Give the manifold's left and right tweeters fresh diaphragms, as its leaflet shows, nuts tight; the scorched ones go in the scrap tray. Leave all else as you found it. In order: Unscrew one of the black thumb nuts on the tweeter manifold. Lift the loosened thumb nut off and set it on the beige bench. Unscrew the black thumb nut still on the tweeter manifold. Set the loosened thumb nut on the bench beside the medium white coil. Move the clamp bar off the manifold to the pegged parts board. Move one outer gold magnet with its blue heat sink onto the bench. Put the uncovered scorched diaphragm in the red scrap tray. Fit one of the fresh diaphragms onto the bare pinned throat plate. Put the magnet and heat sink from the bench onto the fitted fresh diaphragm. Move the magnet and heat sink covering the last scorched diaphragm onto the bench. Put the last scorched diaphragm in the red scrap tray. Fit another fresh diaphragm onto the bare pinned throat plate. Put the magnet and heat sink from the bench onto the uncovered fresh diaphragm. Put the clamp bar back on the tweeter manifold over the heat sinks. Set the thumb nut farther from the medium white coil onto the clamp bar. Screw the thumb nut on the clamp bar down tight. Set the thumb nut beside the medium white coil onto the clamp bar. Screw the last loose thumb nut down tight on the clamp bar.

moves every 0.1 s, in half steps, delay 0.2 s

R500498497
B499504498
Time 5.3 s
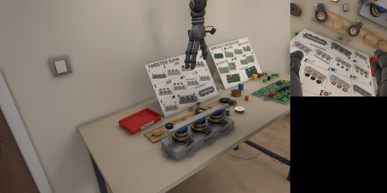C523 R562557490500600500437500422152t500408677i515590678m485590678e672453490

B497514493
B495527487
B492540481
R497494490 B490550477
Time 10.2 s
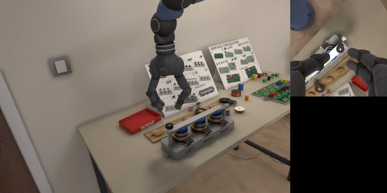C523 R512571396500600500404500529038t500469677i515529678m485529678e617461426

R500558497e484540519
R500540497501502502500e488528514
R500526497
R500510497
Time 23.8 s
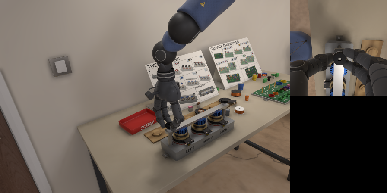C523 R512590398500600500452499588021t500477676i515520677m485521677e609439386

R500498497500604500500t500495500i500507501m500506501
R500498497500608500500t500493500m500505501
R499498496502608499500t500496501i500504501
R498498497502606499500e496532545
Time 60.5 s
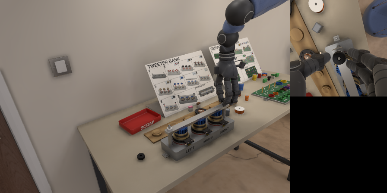C523 R578591438500600500496500400036t500470676i515529678m485529678e680472461

R502498496500596500500
R501496494500594500500e505520511
R501498494500592500500
R499498496500592500500e503516510
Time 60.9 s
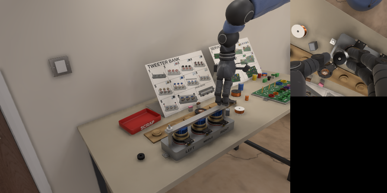C523 R578591438500600500430500428036t500470676i515529678m485529678e680476463

R500498497500592500500
R502496496500592500500e500516507
R501498494500592500500
R498498494500592500500
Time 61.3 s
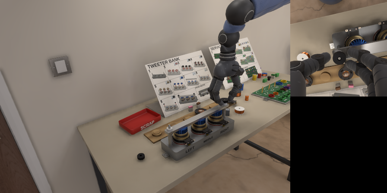C523 R578591438500600500400500491036t500470676i515529678m485529678e681479465

R499498496500568500500e499512506
R500496497500530500500
hold
hold
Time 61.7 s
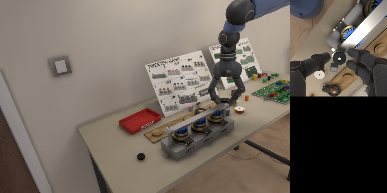C523 R578591437499600500407500538036t500470676i515529678m485529678e681481466

hold
hold
R498498497t500505500i500496500m500494499e498496497
Rt500511500i500489500m500487499e497486492
Rt500511500m500488500e500482490
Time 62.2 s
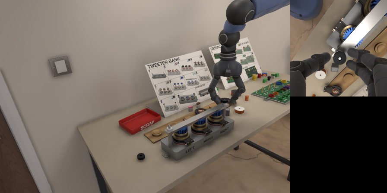C523 R578591437499600500408500538036t500471676i515529678m485529678e681481466

Rt500505500i500490500m500496500
Rt500498499i500496500m500501500e502494496
R499498498500492500500t500509496i500496498m500493497
R500498497500458500500t500523490i500487494m500482493
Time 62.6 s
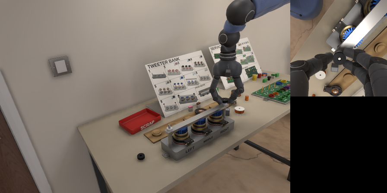C523 R578590437500600500408500538021t500477677i515520678m485521679e680477464

R500498497500424500500t500530487i500481492m500477491e499492496
R499496498500408500500t500531486i500479491m500477491
R499496498500406500500t500533483i500476489m500475489e497486492
R498496497500408500500t500536481i500473488m500472488
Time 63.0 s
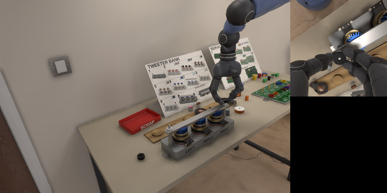C523 R578591438500600500400500491017t500479676i515519677m485518677e680474462

R498496497500408500500t500537480i500472487m500471487e497488492
R498496497500408500500
R498496497500410500500m500472487
R498496497500412500500
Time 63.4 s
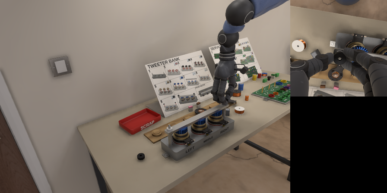C523 R578591438500600500424500435016t500480676i515518677m485518677e680472461

R498496497500412500500
R499496496500410500500t500536481m500473488
R498496494500406500500
R498496494500404500500e499486491
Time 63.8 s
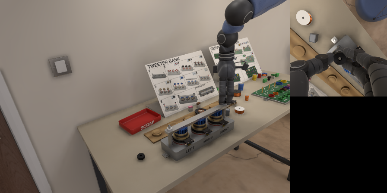C523 R578591438501600500482500402016t500480676i515518677m485518677e679470460

R498496494500404500500
R498496494500404500500e497484490
R499496496498404501500
R499496496498404501500e499482488
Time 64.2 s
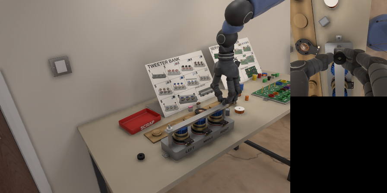C523 R577591438501600500560500420016t500479676i515518677m485518677e678466457

R499496496500404500500
R500496493501404502500
R501496494501404502500t500534482i500473488m500474488e499484488
R501496494500404500500
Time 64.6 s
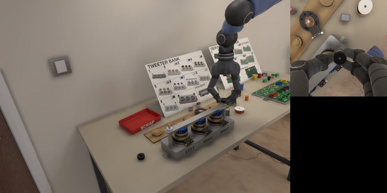C523 R577591438501600500596499472016t500480676i515519677m485518677e677462454

R501496494500404500500e497484485
R499496496498404501500
R502496496498404501500e498484487
R502496496500404500500
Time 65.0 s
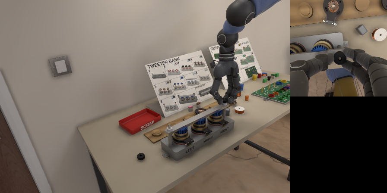C523 R577591437500600500585499552016t500480676i515519677m485518677e676457450

R500496497501404502500
R500496497498404501500e499484486
R500496497498402501500
R500496497500404500500
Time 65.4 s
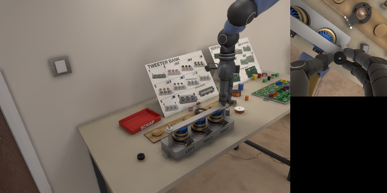C523 R577591437500600501537500593016t500480676i515519677m485518677e676454448

R500496497500434500500
R498496497500472500500
hold
hold
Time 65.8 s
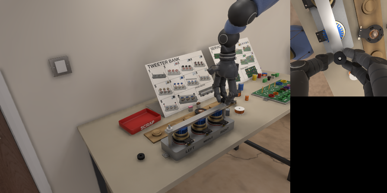C523 R578590437500600501480500598016t500480676i515519677m485518677e675450444

Rt500523490i500482493m500482493
Rt500506498i500495499m500496499e507518517
Rt500499500i500501500m500501500e510526525
R498498497500508500500t500498500i500502500m500502500e511532529
R498498497500542500500t500497499i500503499m500503499e513552545
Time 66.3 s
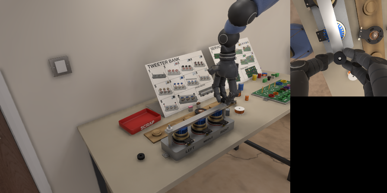C523 R578590437500600501479500598018t500479676i515519678m485519678e676452446

R498498497500576500500t500495500i500505500m500506500
R499498498500592500500t500493500i500508500m500508500
R498498497500596500500t500495500
R498496497502598499500i500504500m500503500
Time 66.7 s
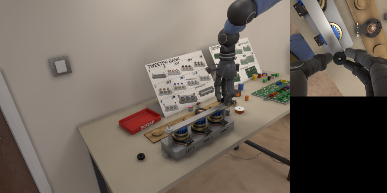C523 R577590437500600500518500598027t500474676i515524678m485524678e678461453

R499498498502598499500t500499500i500501500e498520514
R499498498500596500500
R499498498500596500500e503520515
R502498499502598499500
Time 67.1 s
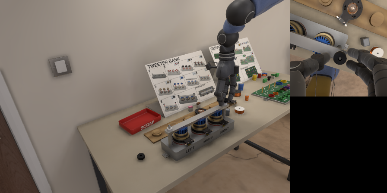C523 R577590437500600500580500560036t500470676i515529678m485529678e678465456

R499498498502598499500
R499498498500596500500e502522513
R500498500500596500500
R500496497502592499500
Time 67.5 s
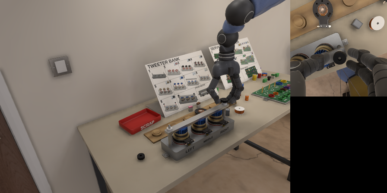C523 R577590438500600500600500490036t500470676i515529678m485529678e678469459

R500498497502588499500e500504503
R500498497500588500500e502498499
R500496497500590500500
R502496499500592500500e505520511
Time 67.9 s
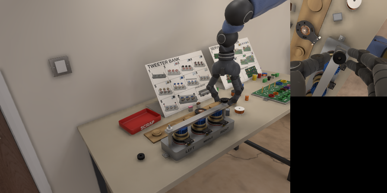C523 R577591438500600500576500435036t500470676i515529678m485529678e678471460

R502498499500592500500
R502498499502592499500e505520514
R503498498502594499500
R499496496500594500500e503516510
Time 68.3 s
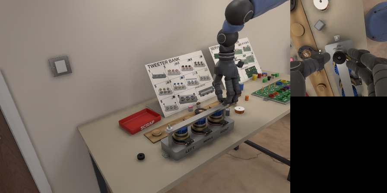C523 R577590438500600500516500401036t500470676i515529678m485529678e680473461

R502498496500592500500
R502498496500592500500
R501498494500594500500e504518509
R500498497500594500500
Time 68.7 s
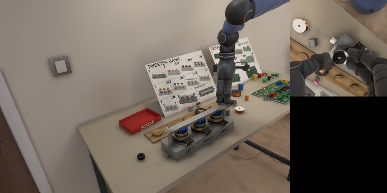C523 R578590438500600500447500415036t500470676i515529678m485529678e680476464

R499496496500592500500e503516508
R501498494500592500500
R501498494499592498500e499516508
R500498497499594498500
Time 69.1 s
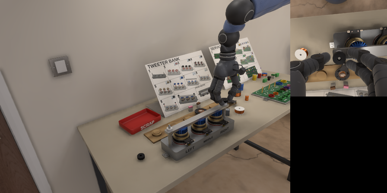C523 R578590438499600500402499479036t500470676i515529678m485529678e681481466

R499496496502582499500
R499498496502546499500
hold
hold
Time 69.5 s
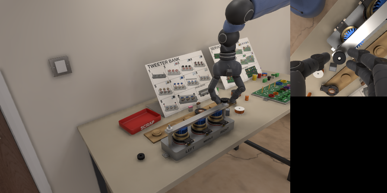C523 R578590437500600500409500541036t500470676i515529678m485529678e680483467

hold
hold
Rt500505500i500495500m500494500e504490495
Rt500511500i500489500m500488500e506482491
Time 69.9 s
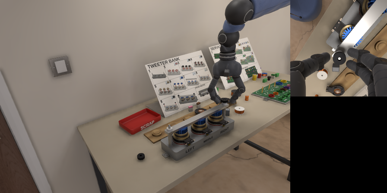C523 R578590437500600500409500542036t500470676i515529678m485529678e680483467

Rt500511500i500489500m500488500e506482491
Rt500503499i500498499m500497499e506480491
Rt500514494i500492496m500490495e503486493
R500498497500492500500t500528486i500481491m500479490
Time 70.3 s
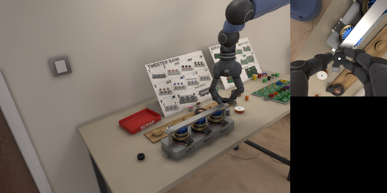C523 R578590437500600500409500542021t500477677i515520678m485521679e680479465

R499496498501458502500t500535480i500474488m500473487
R499496498501424502500t500534481i500476489e504490495
R499494498500408500500t500535481i500475490m500473488
R497494500500406500500e500486493
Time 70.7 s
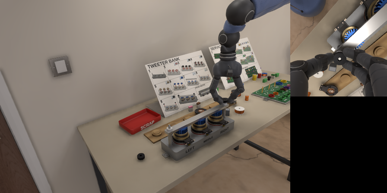C523 R578591437500600500402500522016t500479675i515518676m485519677e680478464

R497494500500406500500
R496494498500406500500i500475489e499486491
R496494498500406500500
R496494498500408500500e497486492
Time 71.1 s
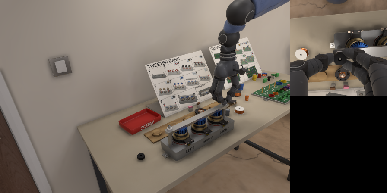C523 R578591438500600500412500453016t500480675i515518676m485519677e680474462

R496494498500410500500
R495494496500412500500e498500501
R496494495500410500500
R496494495501406502500
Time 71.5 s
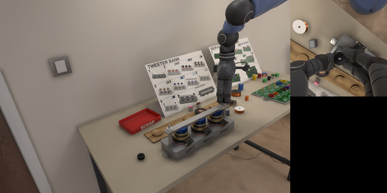C523 R578591438501600499461500408016t500480675i515518676m485519677e679471460

R496494495501402502500e499486491
R496494495500402500500
R495494494500402500500e495484489
R497496492500402500500e496482488
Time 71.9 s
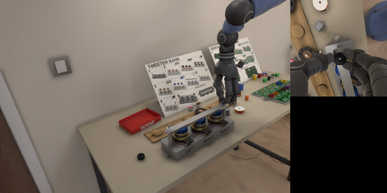C523 R577590438501600500540500408016t500480675i515518676m485519677e678469459

R497494492501402502500e499482488
R498494494501404502500e500484490
R500496493498404501500
R500494493500402500500e499486488
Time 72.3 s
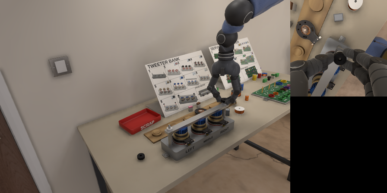C523 R577590438501600501591500459016t500480675i515518676m485519677e677464456

R500494493500402500500
R500494493500402500500e499482488
R501496494498402501500
R503496493498404501500e503482488
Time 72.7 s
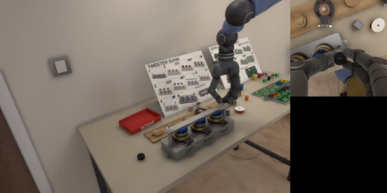C523 R577590438501600501598499522016t500480675i515518676m485519677e676461453

R503494493498404501500
R501496494500404500500
R502496496500404500500e499482486
R502494496498404501500
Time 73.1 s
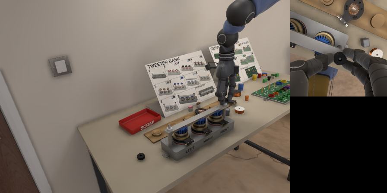C523 R577590437501600501550499587016t500480675i515518676m485519677e676456449

R502496496498404501500e501484487
R503496498498432501500
R500494497500472500500
hold
